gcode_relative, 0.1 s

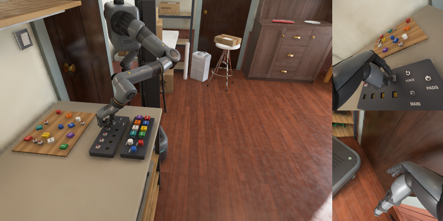R 28 -368 569, -25 1 -97, 97 0 -25, 96, tips 17 -13 122, 29 106 123, 6 107 125, -18 107 121. L 266 549 855, 5 0 -100, -99 13 -5, 0, tips 17 -36 123, 24 -56 125, 6 -44 75, -13 -40 67. Base. Camera 271 1337 1468, -30 -76 -58, -93 36 1

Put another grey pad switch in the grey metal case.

T2 G91 G1 X0.1 Y0.4 Z3.7 A0.0 B0.0 C0.0 S2.6
T2 M100 (thumb) 0.1 7.0 -0.8
T2 M100 (index) 1.0 -7.6 0.0
